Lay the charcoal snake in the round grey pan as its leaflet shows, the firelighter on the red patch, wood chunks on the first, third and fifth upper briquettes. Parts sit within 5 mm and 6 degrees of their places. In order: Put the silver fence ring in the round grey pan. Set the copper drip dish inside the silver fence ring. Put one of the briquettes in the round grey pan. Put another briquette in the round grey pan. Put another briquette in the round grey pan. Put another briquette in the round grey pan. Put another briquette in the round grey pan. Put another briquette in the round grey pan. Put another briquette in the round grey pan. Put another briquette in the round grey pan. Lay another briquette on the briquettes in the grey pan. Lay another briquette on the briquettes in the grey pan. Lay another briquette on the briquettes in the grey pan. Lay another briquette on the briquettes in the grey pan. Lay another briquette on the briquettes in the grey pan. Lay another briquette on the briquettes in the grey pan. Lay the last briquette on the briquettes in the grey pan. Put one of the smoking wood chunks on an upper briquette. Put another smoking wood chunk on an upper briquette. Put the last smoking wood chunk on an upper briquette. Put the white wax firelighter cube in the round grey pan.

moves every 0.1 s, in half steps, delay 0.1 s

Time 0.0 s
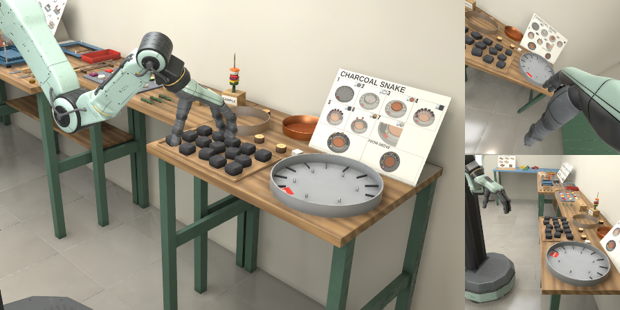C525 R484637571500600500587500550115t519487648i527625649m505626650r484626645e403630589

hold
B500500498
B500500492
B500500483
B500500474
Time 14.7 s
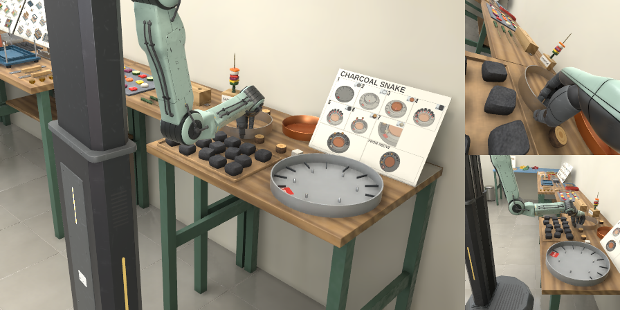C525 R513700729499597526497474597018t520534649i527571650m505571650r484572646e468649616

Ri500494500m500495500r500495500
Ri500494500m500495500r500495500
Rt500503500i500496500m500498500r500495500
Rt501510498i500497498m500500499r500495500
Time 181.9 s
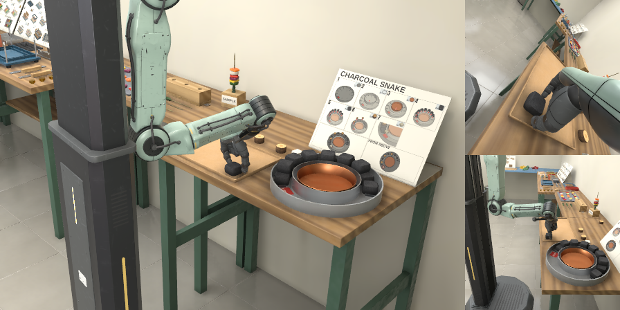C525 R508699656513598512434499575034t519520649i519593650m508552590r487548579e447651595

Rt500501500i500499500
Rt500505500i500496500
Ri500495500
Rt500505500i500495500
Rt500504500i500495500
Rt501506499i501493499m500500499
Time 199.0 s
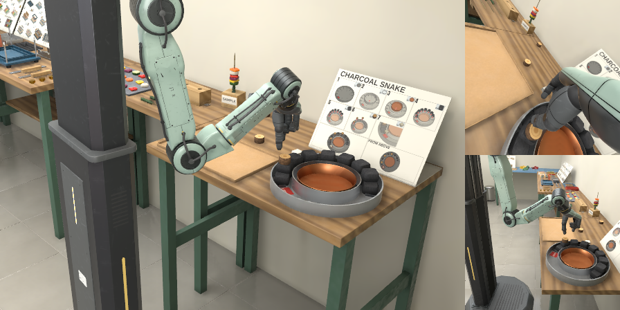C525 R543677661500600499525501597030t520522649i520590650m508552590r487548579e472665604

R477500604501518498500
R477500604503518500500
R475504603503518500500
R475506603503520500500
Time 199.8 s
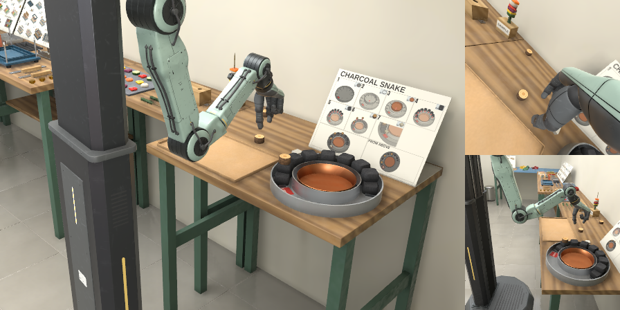C525 R532681709500600499552501586030t520523649i520590650m508552590r487548579e473662621

R485544565503508500500
R491546543503504500500
R495540521
R498530506503502500500
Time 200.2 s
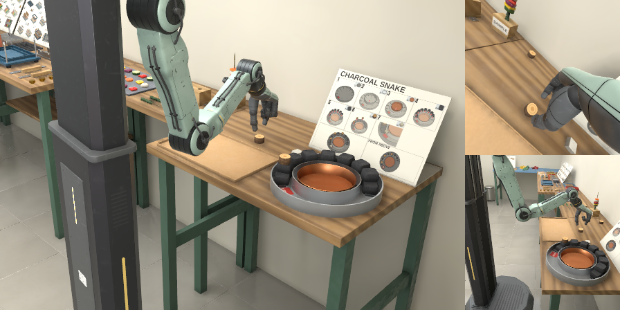C525 R529690719500600499555501583030t520523649i520590650m508552590r487548579e473662624

R500518500
R500506500501500498500
hold
hold
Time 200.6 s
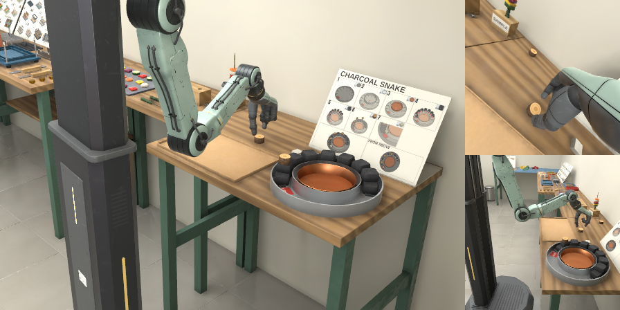C525 R529693720500600500556500583030t520523649i520590650m508552590r487548579e472662623

R502514501t500498500i500501500
R503528502
R503534500
R501530498
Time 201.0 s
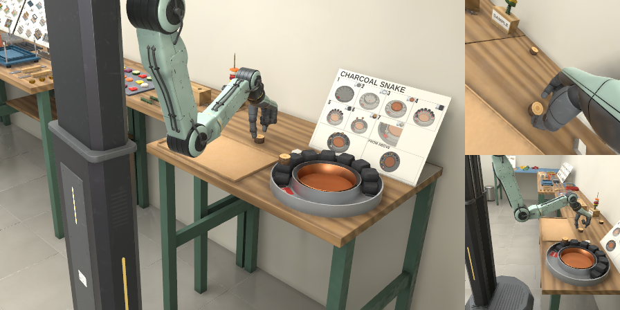C525 R530697720500600500556500583032t520521649i520591650m508552590r487548579e472662623

R500524500
R500516500
R498508499
hold
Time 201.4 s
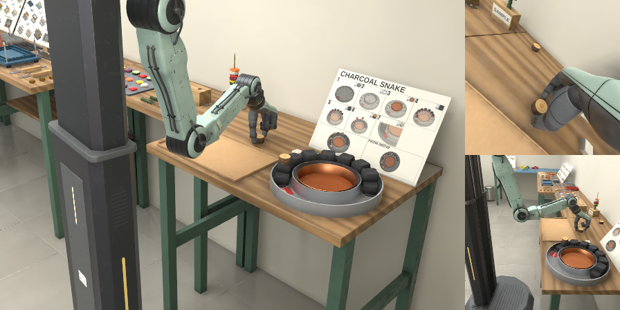C525 R530701720500600500556500583032t520521649i520591650m508552590r487548579e471663622

R500500500
hold
Rt500503500i500499500
Rt500506500i500495500
Rt500509500i500492500
Rt500505500i500491500
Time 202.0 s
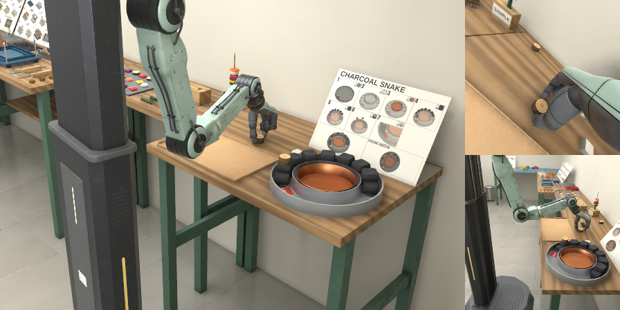C525 R530701720500600500556500583027t520525649i520588650m508552590r487548579e471663622

Rt500504500i500496500
Rt499500500
Rt500510498i501491498m500500498r500500499
Rt502520495i503481495m500500496r500500497
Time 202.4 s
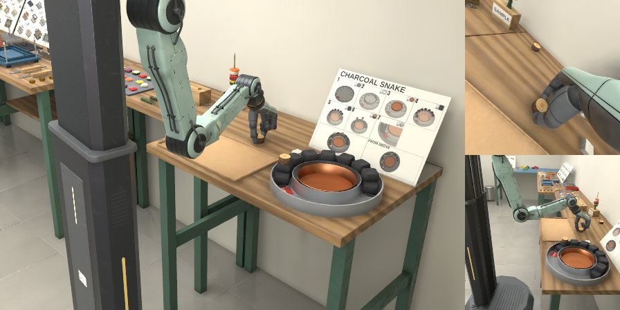C525 R530701720500600500556500583019t519529649i520582650m508552589r487548579e471663622

R500498500t503526492i504475492r500500496
R500484500t502524493i503477493m500500496
R501468498m500500496r500500497
R504448495t502522494i503478494m500500496r500500497
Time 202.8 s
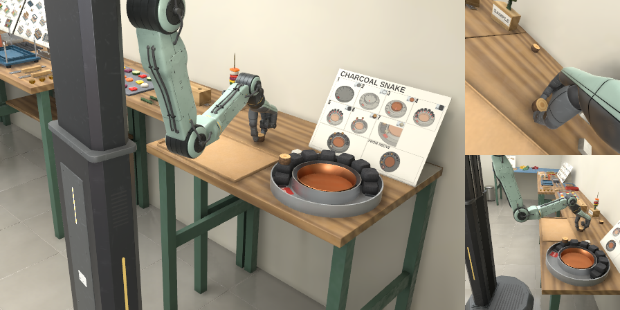C525 R530699720500600500556500583016t520532648i520581649m508552585r487548575e471663622

R508432489t502521494i503479494m500500496r500500497
R516422477t502519495i503481495m500500496r500501497
R526422467t502518495i503482495m500500496r500501497
R536434454499502502500t501517496i502483496m500500497r500501497
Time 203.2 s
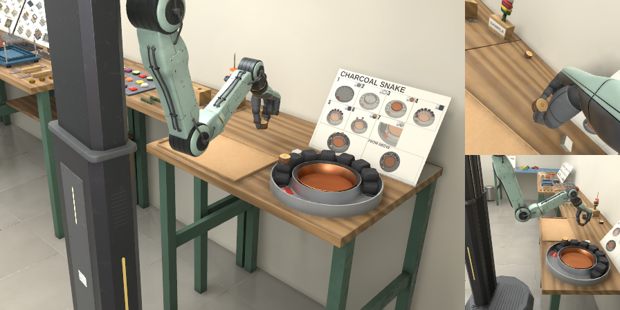C525 R532684716501600500556499583016t520532648i520581650m508552579r487549571e473662624

R543452440499504502500t501516496i502484496m500501497r500501497
R552468431
R558482423500502500500t501515496i502485496m500501499r500502499
R559492419500504500500t501514497r499502499
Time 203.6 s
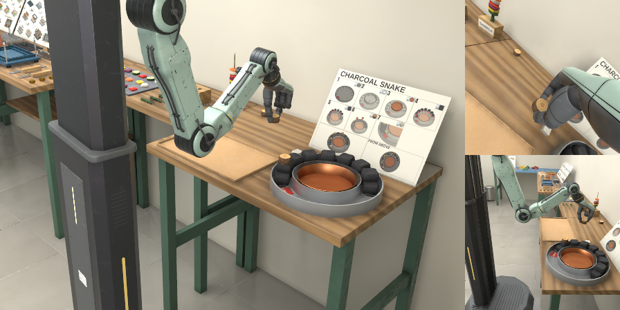C525 R544674700500600501557499582017t520531648i520581650m508553576r487551568e478661620

R560498417499504502500i502486497
R561500419497504500500t501513497
R561502419498504499500
R557504421500504500500t501513497i502487497
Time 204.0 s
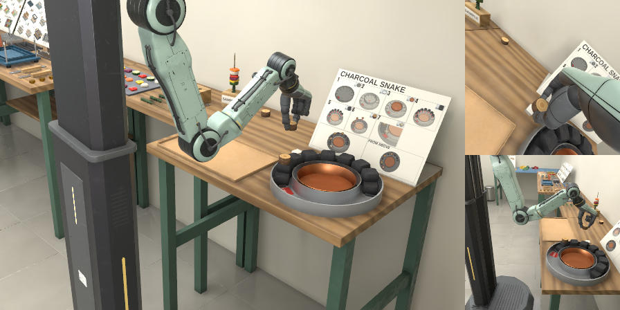C525 R558674682500600501560499580017t520531648i520581650m508554576r486552567e482662615

R553508427t501512497i502488497
R543512440498502499500
R533518455t501511497i502489497
R520522472497502500500
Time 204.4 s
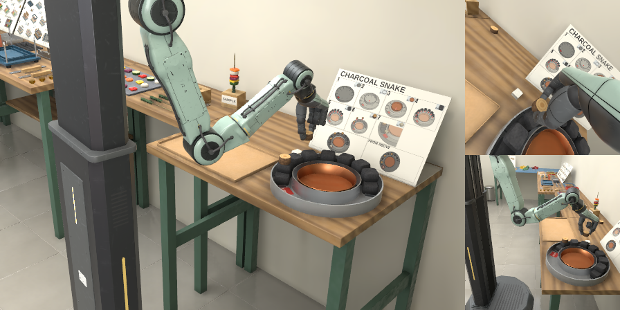C525 R567677668500600501561499579018t519531648i520581650m508554576r486552567e484662611

R509520487
R504512495t501516496i502485496
Rt501519495i502482495
Rt502520495i503481495
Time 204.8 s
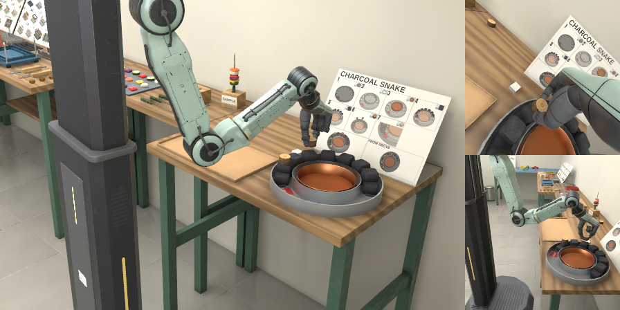C525 R569680666500600500561500579017t519531648i521581650m508554576r486552567e484662610

hold
Ri503481495
R499510502501500498500t502518496
R499520502
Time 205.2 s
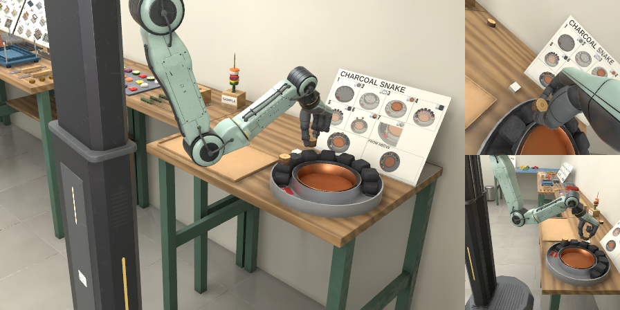C525 R569680667500600500561500579017t519532648i521581650m508554576r486552567e484662610

R500524500t502517496i502483495
R500522500t501516496i502484496
R500516500t501515496i502485496
R500510500
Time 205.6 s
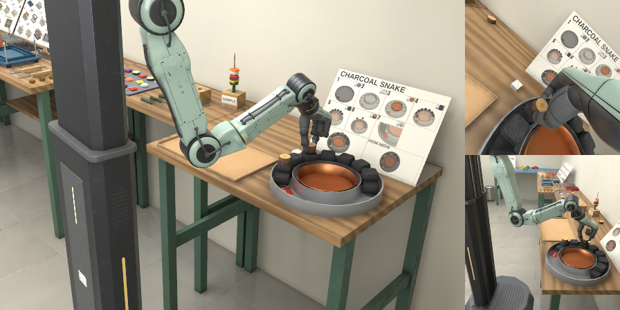C525 R569685667500600500561499579017t520531648i520581650m508554576r486552567e482663609

R500506500t501514497i502486497
hold
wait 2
Rt501510498i502490498
Rt500503499i500497499
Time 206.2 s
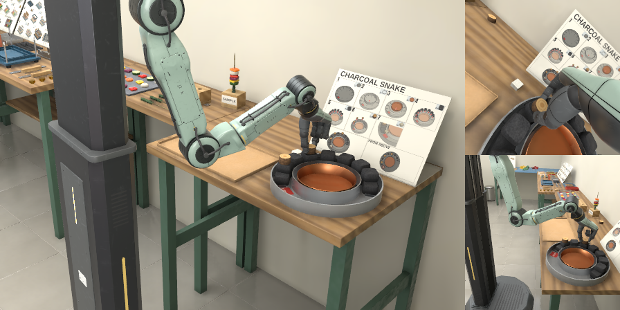C525 R569686667500600501561499579018t520531648i520581650m508554576r486552567e481663609

Rt500499500i500501500
hold
Rt500499500i500501500
hold
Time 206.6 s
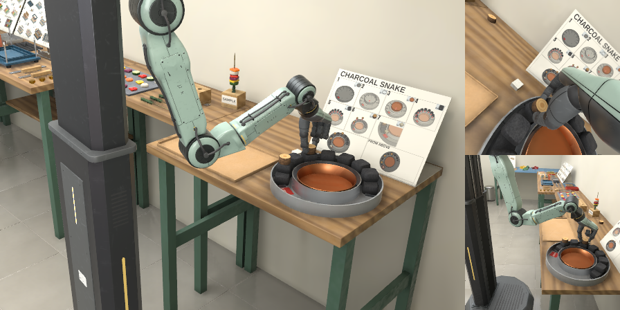C525 R569686667500600501561499579020t519529649i520583650m508554576r486552567e481663609

Rt500497500i499503500
Rt500494500i499506500m500499504r500498503
Rm500499508r501497507
Rm500498509r501497508
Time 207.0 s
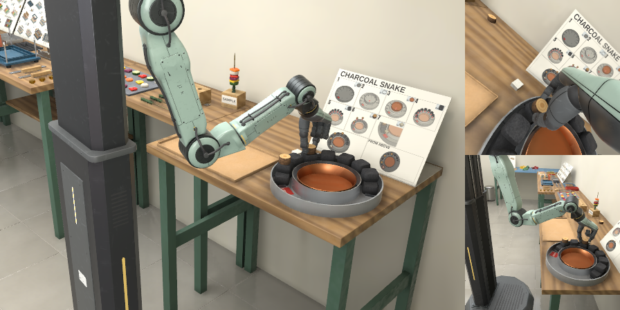C525 R569686667500600501561499579026t519525649i519587650m508553578r486551569e481663609

Ri500501500m500500507r501498508
Rm500500506
R500498500m500500503r500500504
R499484502m500500503
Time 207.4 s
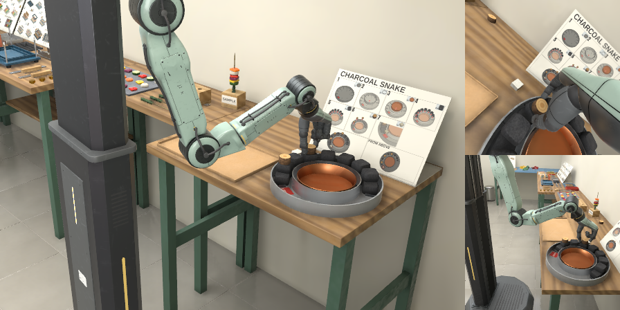C525 R569686667500600501561499579029t519523648i519590650m508552587r487548578e481663609

R498470506
R496464519500502500500
R490464537500502503500
R484470563504504505500
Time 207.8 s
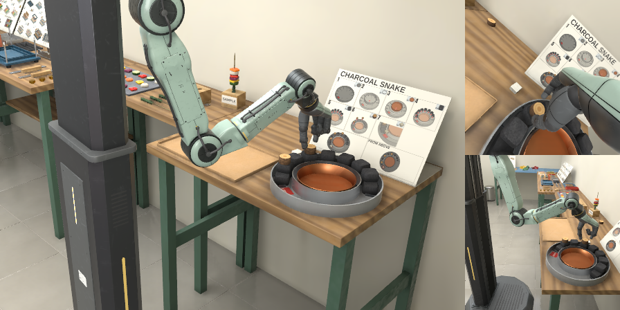C525 R568680669501600501562499579029t519523648i519590650m508552589r487548580e483662610

R482480583507506507500
R479488594507508507500
R476494598509510509500
R475498600510510510500
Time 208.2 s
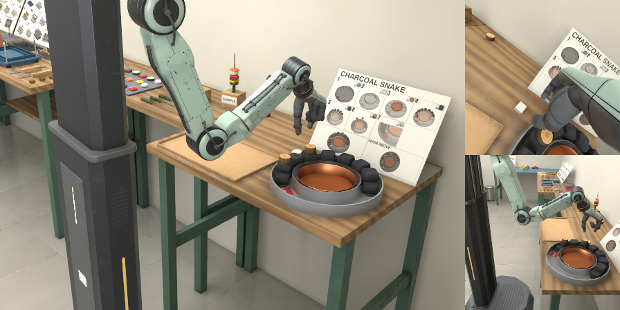C525 R564676686496600504565500576029t519523648i519590650m508552590r487548580e486660617

R475500600510510510500
R477498600510512510500
R477500600513512509500
R476500598513512509500
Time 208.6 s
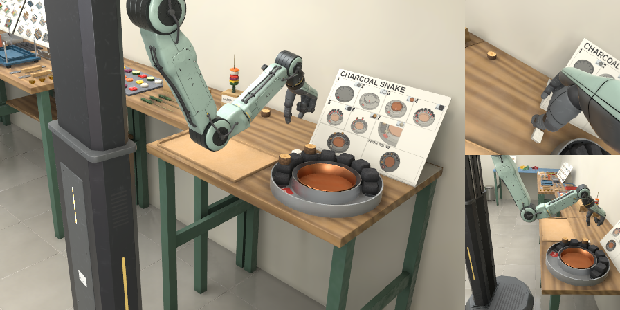C525 R558675708488599511571500570029t519523648i519590650m508552590r487548580e488657627

R476500598513512509500
R476500598513512509500
R476502598514512508500
R476502598514512508500
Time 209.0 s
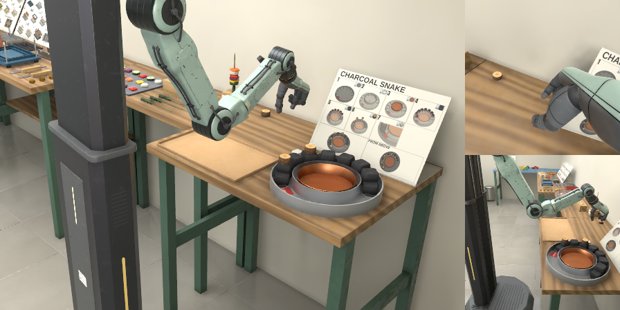C525 R553675731482596521577501563029t519523648i519590650m508552590r487548580e489653636

R476504598514512508500
R476506598514512508500
R476510598514512508500
R477514597514510505500
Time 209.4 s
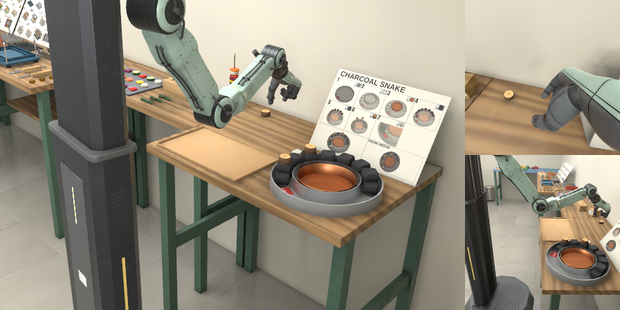C525 R546676757478592533583500555029t519523648i519590650m508552590r487548580e489646650

R478522595512510504500
R479532586509508504500
R481540578508506503500
R487546559507506500500
